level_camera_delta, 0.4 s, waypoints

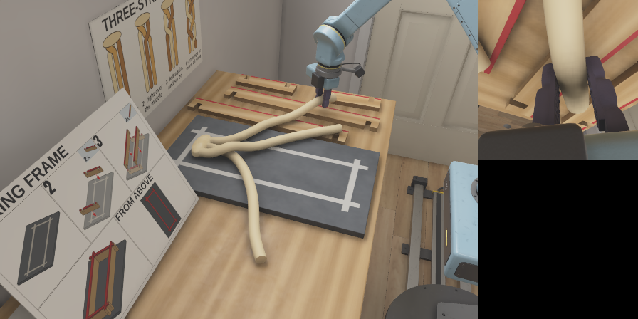R 242 625 1065, 0 100 0, -43 0 90, 23. Base. Camera 687, 0 62 79, 100 0 0

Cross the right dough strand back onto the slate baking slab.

R477369446501506500498
